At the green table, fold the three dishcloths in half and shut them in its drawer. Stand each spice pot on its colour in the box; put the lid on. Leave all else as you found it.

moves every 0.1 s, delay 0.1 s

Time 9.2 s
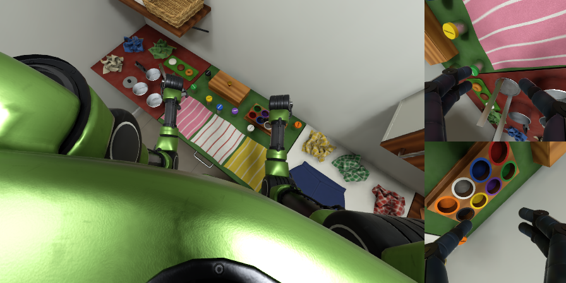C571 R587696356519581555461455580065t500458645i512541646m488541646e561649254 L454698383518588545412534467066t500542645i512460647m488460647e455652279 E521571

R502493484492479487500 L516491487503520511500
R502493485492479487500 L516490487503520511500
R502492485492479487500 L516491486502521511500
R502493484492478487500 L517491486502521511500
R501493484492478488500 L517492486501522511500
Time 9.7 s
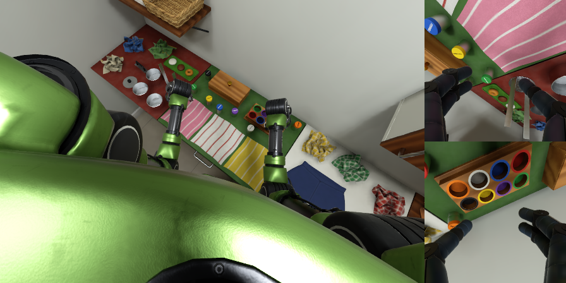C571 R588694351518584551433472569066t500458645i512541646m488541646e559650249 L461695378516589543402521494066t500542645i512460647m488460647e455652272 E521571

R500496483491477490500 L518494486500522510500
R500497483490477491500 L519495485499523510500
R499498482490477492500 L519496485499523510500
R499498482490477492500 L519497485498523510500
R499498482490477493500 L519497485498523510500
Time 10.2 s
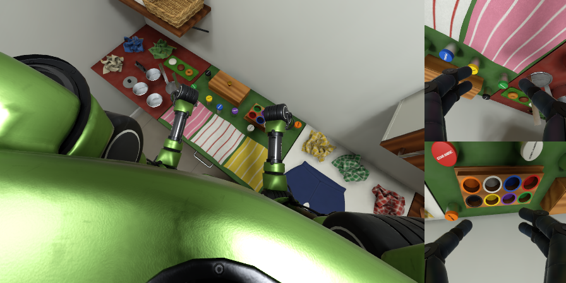C571 R588692344514588545412490547066t500458645i512541646m488541646e559651242 L468693373516591537403507524066t500542645i512460647m488460647e454652266 E521571

R499498483490477493500 L519497485498523509500
R499498483490477493500 L520497485498523509500
R499498483490477493500 L519497484498523510500
R499498483490477493500 L519496485498522510500
R499498483490477493500 L519496485498522510500
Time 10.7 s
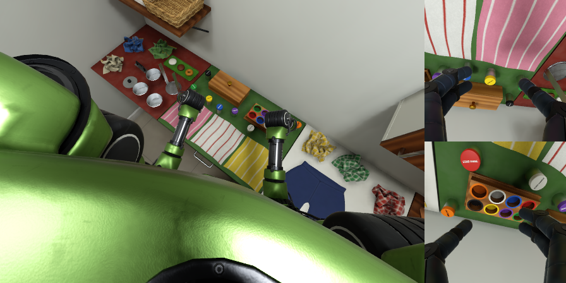C571 R588692338510593537402503518066t500458645i512541646m488541646e558652236 L475692367514594530415496552066t500542645i512460647m488460647e452652262 E521571

R499498483491477493500 L520497485498523509500
R498498483491477493500 L520498484497523509500
R496498484491477493500 L520497484497523509500
R492498485491476494500 L520498484497524508500
R488499487492476496500 L519498484497525507500
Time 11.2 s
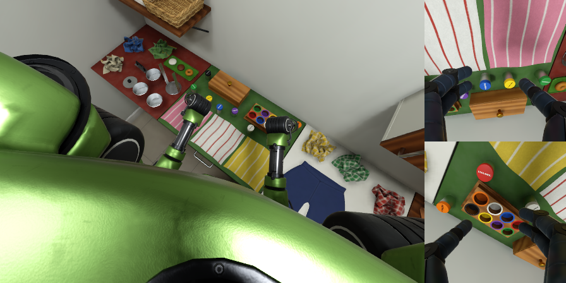C571 R587691331509596527402513486066t500458645i512541646m488541646e558652229 L483691362509597523435488575066t500542645i512460647m488460647e450652260 E521571

R485499489493475498500 L519499484496525505500
R484499490493475499500 L519499483496525505500
R483499490493475499500 L519499483496525504500
R483499490493475499500 L519499483496525504500
R482500490493475499500 L519499483496525504500
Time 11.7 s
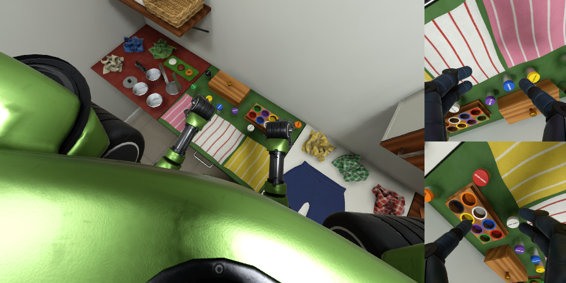C571 R581691327504598519413513453066t500458645i512541646m488541646e557652224 L491691355508599515465489593066t500542645i512460647m488460647e448652258 E521571

R483499490493474499500 L519499483496525504500
R482499490493474499500 L520499483496526505500
R483499490493475499500 L520500483496526505500
R482499490493475499500 L520500483496526505500
R482499490493475499500 L519500483496525504500
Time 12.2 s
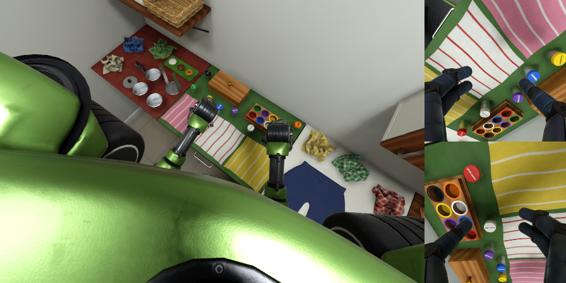C572 R579691322501600510434508425066t500458645i512541646m488541646e561651219 L503691348505600507500493600066t500542645i512460647m488460647e451651257 E521571

R482499490493475500500 L519499484496525504500
R482499490493475500500 L519499483496525504500
R485500492494479500500 L516499486496521504500
R490500494496486500500 L511499490497514502500
hold
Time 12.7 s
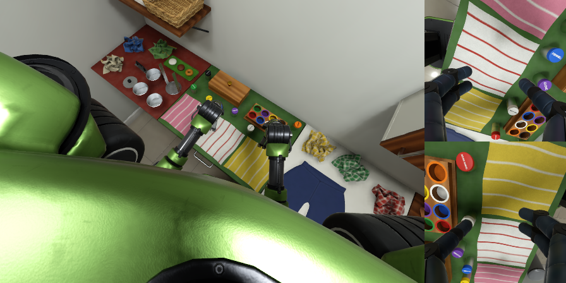C572 R572691319500600501459501409066t500458645i512541646m488541646e561651218 L509691343501600501529499596066t500542645i512460647m488460647e451651258 E521571

hold
R499499499500499500500
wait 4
R500499498 L499499498
hold
hold
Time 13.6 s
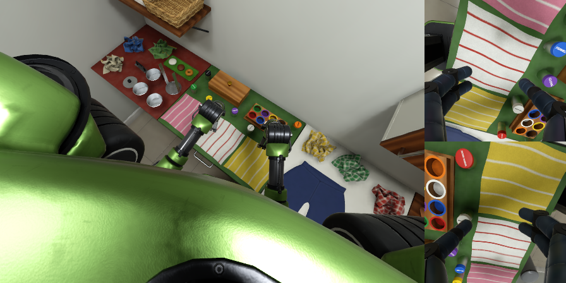C571 R567691320500600500465499406066t500458645i512541646m488541646e557652219 L506691342500600499535500594066t500542645i512460647m488460647e447652260 E521571

hold
hold
hold
B498502499
B493508495
B486516489
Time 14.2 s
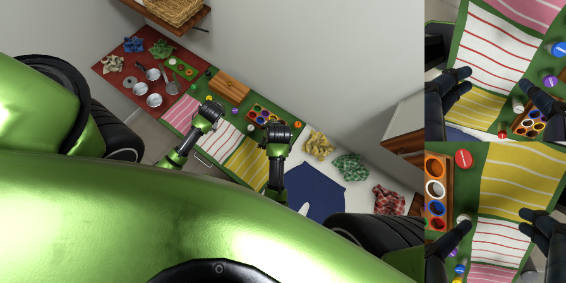C571 R567691319500600499465499406066t500458645i512541646m488541646e557652218 L506691342500600499535501594066t500542645i512460647m488460647e447652260 E521571

B478525482
B472534477
L495499498 B466541473
B461546470
B458550467
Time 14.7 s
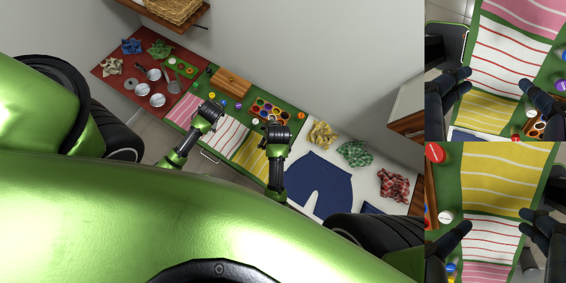C572 R556689315500600500464500407066t500458645i512541646m488541646e548649216 L495689339500600499536500593066t500542645i512460647m488460647e437649257 E521571

B457552464
B456553464
B457552465
B458550466
R499500499 B462546468
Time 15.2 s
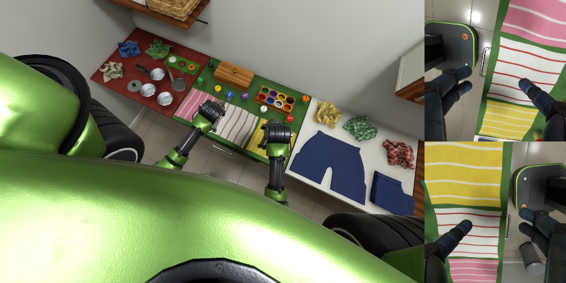C571 R564689317500600500463500407066t500458645i512541646m488541646e555650218 L504689341500600500537500593066t500542645i512460647m488460647e445650261 E521571

B466541472
B471534477
B477526483
B485517488
B493509494
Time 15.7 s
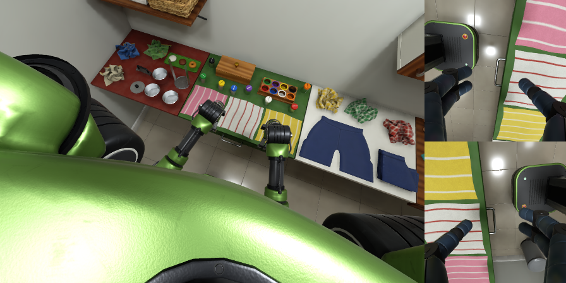C571 R566691319500600500464500407066t500458645i512541646m488541646e557651219 L505691342501600500536500593066t500542645i512460647m488460647e447651260 E521571

hold
L503500501500500501500
hold
hold
hold
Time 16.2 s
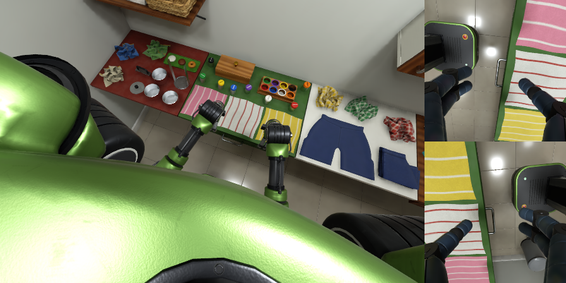C571 R565691319500600499465499406066t500458645i512541646m488541646e555651218 L505691342500600499535501594066t500542645i512460647m488460647e445651260 E521571

hold
B494501500
B480502501
B464504501
B453506501
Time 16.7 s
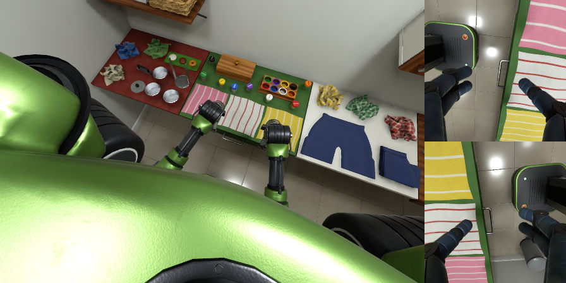C572 R568694315499600499464499407066t500458645i512541646m488541646e557654214 L507694339499600499536501593066t500542645i512460647m488460647e448654257 E521571

B451506501
B458505501
B473503501
hold
hold
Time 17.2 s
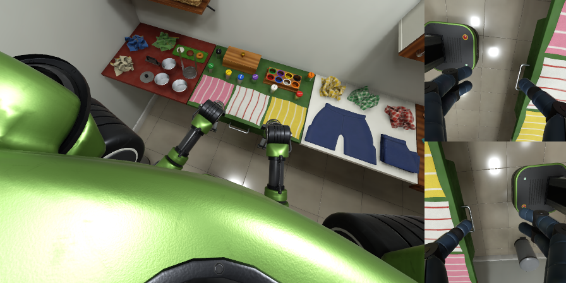C571 R567689319500600501465501406066t500458645i512541646m488541646e558651221 L506689343500600501535499594066t500542645i512460647m488460647e449651264 E521571

hold
hold
hold
hold
hold
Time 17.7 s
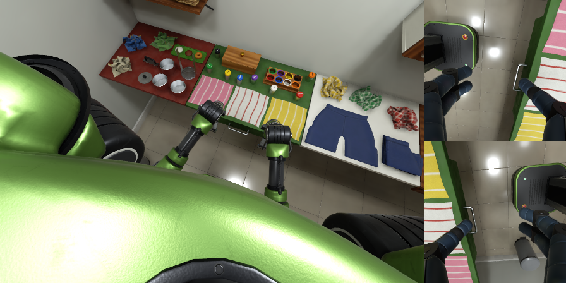C572 R566693318500600499466499406066t500458645i512541646m488541646e556653216 L505692340500600499535501594066t500542645i512460647m488460647e446653257 E521571

hold
hold
hold
hold
hold
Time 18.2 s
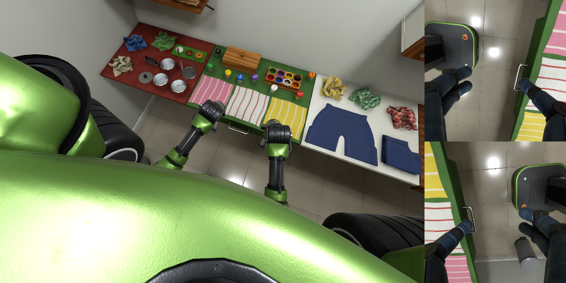C571 R566692317500600499465499406066t500458645i512541646m488541646e556653215 L505692339500600500535501594066t500542645i512460647m488460647e446653257 E521571

hold
R499499498 L499499498 E499500
E486490
E461473
E434454
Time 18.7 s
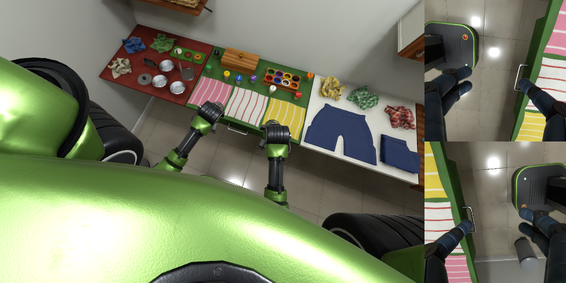C571 R565692317500600500466500406066t500458645i512541646m488541646e556653216 L504692339500600500534500594066t500542645i512460647m488460647e446653257 E519570

E421446
E432454
hold
hold
hold
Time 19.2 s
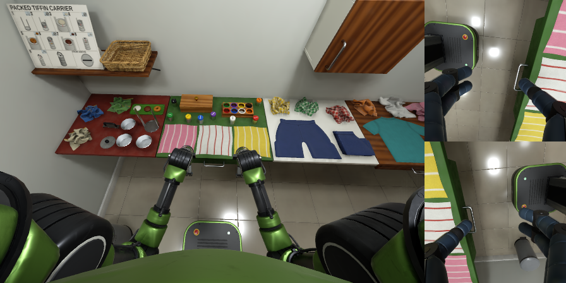C558 R535696330500600500497500400066t500458645i512541646m488541646e558656231 L470696332500600500503500600066t500542645i512460647m488460647e441657235 E501558

hold
hold
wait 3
R500501499
R500503499e500504500 L500499499e500504501
R500506499e500507500 Le501507502
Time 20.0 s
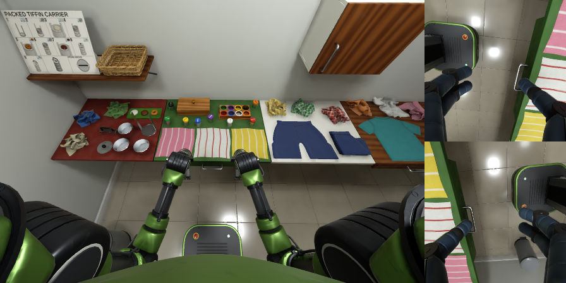C557 R533697331500600499500499400066t500458645i512541646m488541646e558657233 L468696331500600500500500600066t500542645i512460647m488460647e441657234 E500557

R500509499e500510500 Le501511503
R500511499e500513500 Le501513503
R500514499e500515500 L500498499e501515504
R500516499e500517500 Le502518505
R500518499e500520500 Le502520506
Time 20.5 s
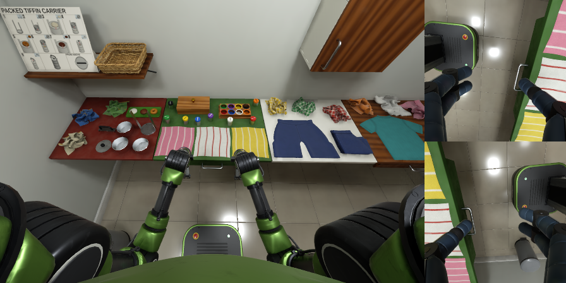C557 R533696334500600499501499400066t500458645i512541646m488541646e560656236 L468691334500600500499500600066t500542645i512460647m488460647e443656236 E500557

R500521499e500522500 Le502523507
R500523499e500524500 Le503525508
R500525499e500526500 Le503527510
R500526499e500527500 Le504528511
R500528499e500528500 Le504529512
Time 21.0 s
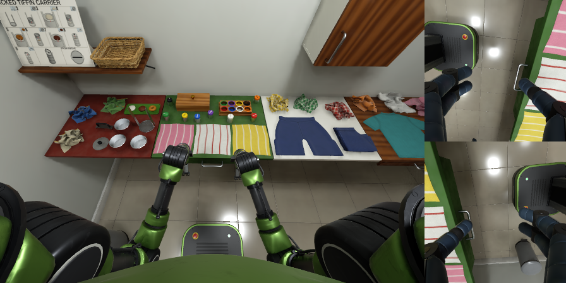C557 R532697332500600499500499400066t500458645i512541646m488541646e558656234 L467683332500600500500500600066t500542645i512460647m488460647e442656238 E500557

R500529498e500528500 Le504529513
R500530498e500528499 Le505529514
R500531499e500528499 Le505529515
R500531499e500528500 Le505529516
R500531499e500529500 Le506529517
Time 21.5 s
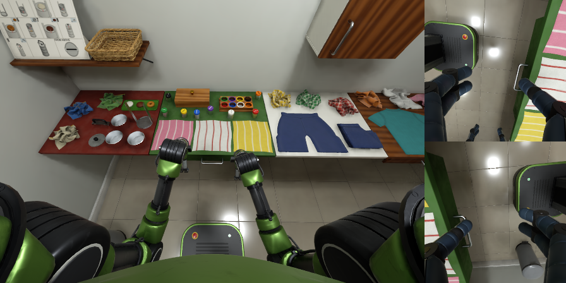C558 R531698333500600499501499400066t500458645i512541646m488541646e558656235 L466672333500600500499500600066t500542645i512460647m488460647e443657243 E500557

R500531499e500529500 Le506529519
R500530499e500529500 Le507529520
R500529499e500529500 Le507528521
R500528499e500529500 Le507528522
R500528499e500529501 Le507527522
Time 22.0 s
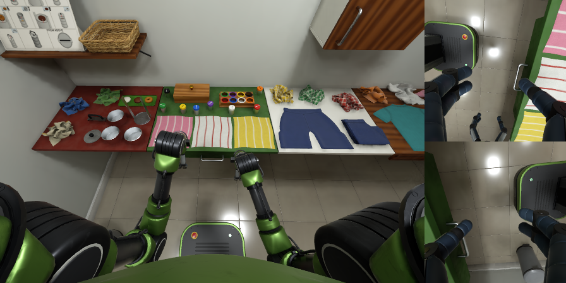C557 R531698334500600499500499400066t500458645i512541646m488541646e556655235 L466660334500600500500500600066t500542645i512460647m488460647e444656252 E500557

R500527499e500529501 Le508526523
R500525499e500529501 Le508526524
R500523500e499529502 L500500499e508525525
R500521500e499528502 Le508524525
R500519500e499524501 Le507520522
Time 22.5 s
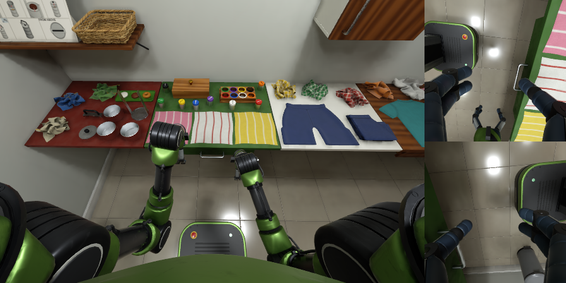C558 R531693331500600499500499400066t500458645i512541646m488541646e556652233 L466645331500600500500500600066t500542645i512460647m488460647e447651257 E500557

R500517499e500520501 Le506516518
R500514499e500515500 Le505512515
R500512499e500512500 Le504510511
R500510499e500510500
R500507499e500507500 L500501499
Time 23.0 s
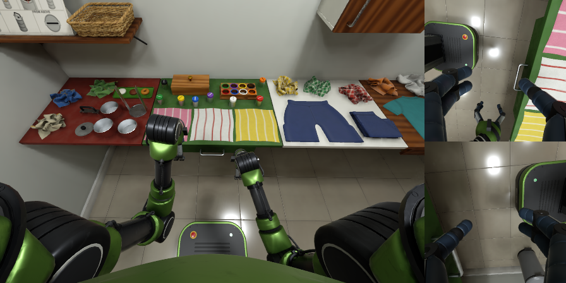C557 R536696335500600500500500400066t500458645i512541646m488541646e561656237 L471641335500600500500500600066t500542645i512460647m488460647e454654268 E500557

hold
L500500499
hold
hold
R496501500503500500500t500508500i500492500m500492500
R492502502507500500500t500512500i500488500m500488500
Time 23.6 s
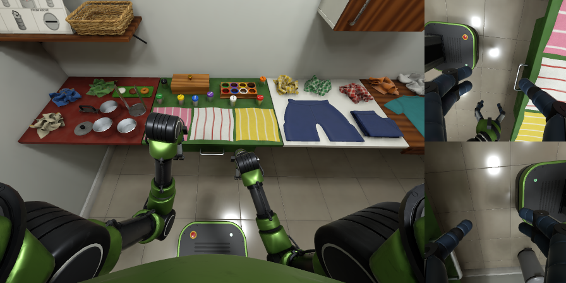C557 R536695335500600500500500400065t500458645i512541646m488541646e561656237 L471640335500600500500500600066t500542645i512460647m488460647e455654270 E500557

R486503505513500500500t500512500i500488500m500488500
R482504507517500500500t500503500i500498500m500498500
R479505508520500500500t500511497i500491498m500491498
R478505509521500500500t500503500i500498500m500498500
R477505509522500500500t500511497i500491498m500491498
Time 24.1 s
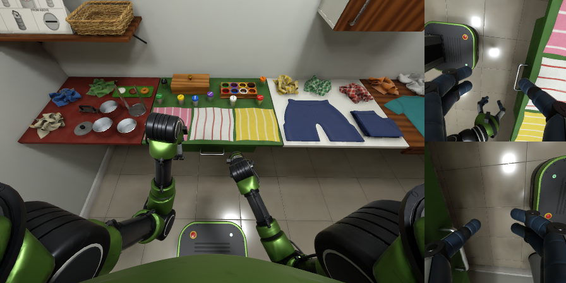C557 R530697338500598518500518402037t500473644i512528646m488528646e564655233 L471640335500600500500500600066t500542645i512460647m488460647e455654270 E500557

R477505509522500500500t500498501i500500501m500500501
R476506509522500500500
R476506509522499501500
R476506509522499501500
R476506509522499500500
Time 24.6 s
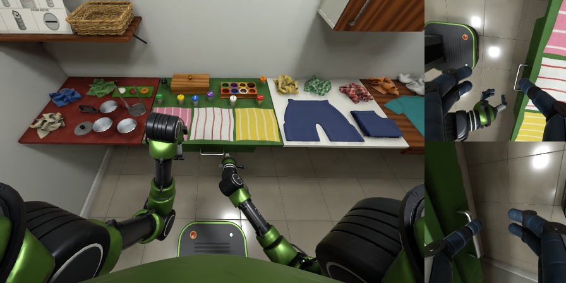C557 R521699343501589545499545411036t500473645i512526647m488526647e569654231 L471640335500600500500500600066t500542645i512460647m488460647e455654270 E500557

R476506509522500500500
R476506510522500500500
R477505510522500500500
R476505510522499500500
R476505510523499500500
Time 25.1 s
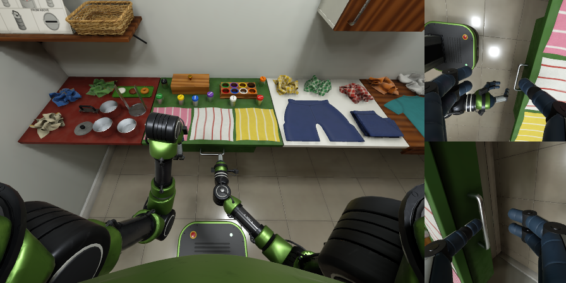C557 R513701347501574567500567426036t500473645i512526647m488526647e570655235 L471640335500600500500500600066t500542645i512460647m488460647e455654270 E500557

R476505509522499501500
R479504508519499501500
R483503506515499501500
R489502504510500500500
hold
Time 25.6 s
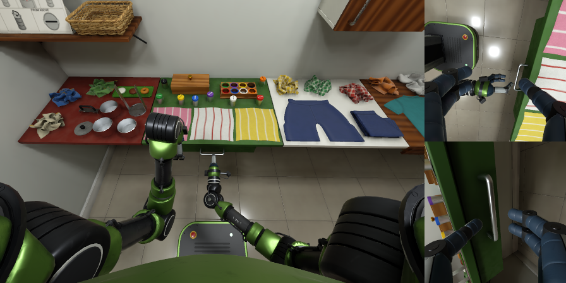C557 R504703351500553585500585447036t500473645i512526647m488526647e565656242 L471640335500600500500500600066t500542645i512460647m488460647e455654270 E500557

R498500500502500500500
hold
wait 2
R501501503
R501503507
R500506512
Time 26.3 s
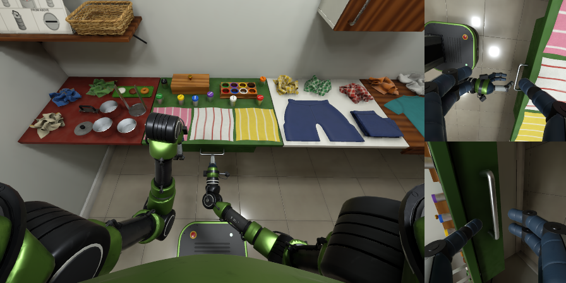C557 R503703352500550587500587450036t500473645i512526647m488526647e563656243 L471640335500600500500500600066t500542645i512460647m488460647e455654270 E500557

R500509517
R500511519
R500511521
R500511521
R500511520
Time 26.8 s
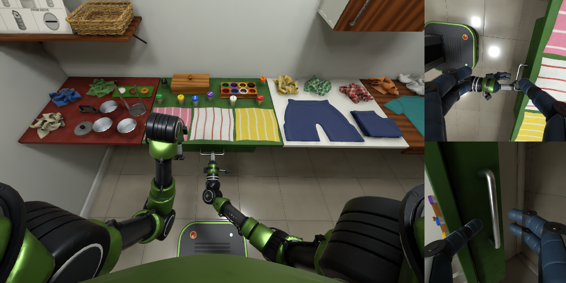C557 R503706357500550587500587450036t500473645i512526647m488526647e559656247 L471640335500600500500500600066t500542645i512460647m488460647e455654270 E500557

R500509518
R500508514
hold
hold
R500500501
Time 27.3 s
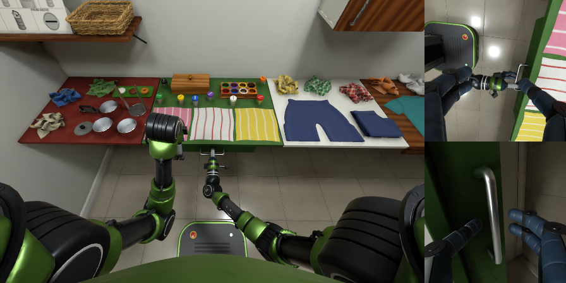C557 R503710365500550587500587450036t500473645i512526647m488526647e554656252 L471640335500600500500500600066t500542645i512460647m488460647e455654270 E500557

hold
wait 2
Rt500504500i500495500m500495500
hold
Rt500504500i500495500m500495500
Rt500504500i500495500m500495500
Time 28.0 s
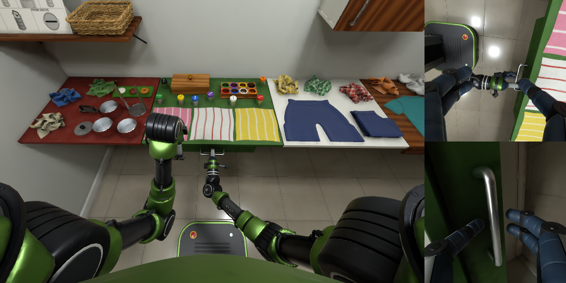C557 R503710365500550587500587450029t500476645i512522647m488522647e554656252 L471640335500600500500500600066t500542645i512460647m488460647e455654270 E500557

Rt500504500i500495500m500495500
Rt500504500i500495500m500495500
Rt500504500i500495500m500495500
Rt500504500i500495500m500495500
Rt500504500i500495500m500495500
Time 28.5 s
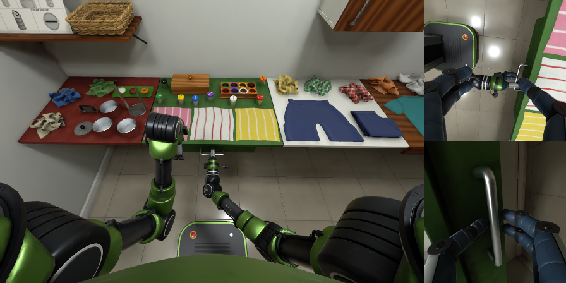C557 R503710365500550587500587450017t500482645i512516647m488516647e554656252 L471640335500600500500500600066t500542645i512460647m488460647e455654270 E500557

Rt500504500i500495500m500495500
Rt500504500i500495500m500495500
Rt500504500i500495500m500495500
Rt500504501i500495500m500495500
Rt500504501i500495500m500495500
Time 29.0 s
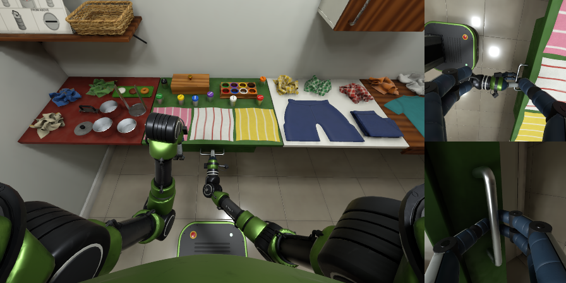C557 R503710365500550587500587450004t500488645i512509647m488509647e554656252 L471640335500600500500500600066t500542645i512460647m488460647e455654270 E500557

Rt500505500
Rt500505498i500497499m500497499
Rt500513493i500490495m500490495
Rt500521488i500483491m500483491
Rt500522486i500482490m500482490
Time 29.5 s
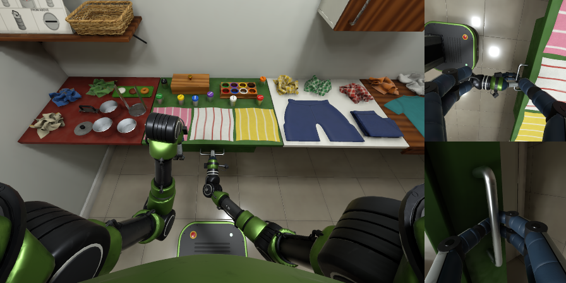C557 R503710366500550587500587450000t500492645i512504646m488504646e554656252 L471640335500600500500500600066t500542645i512460647m488460647e455654270 E500557

Rt500521488i500483491m500483491
hold
Rt500518490
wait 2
R500498495
R500498493
R500498490
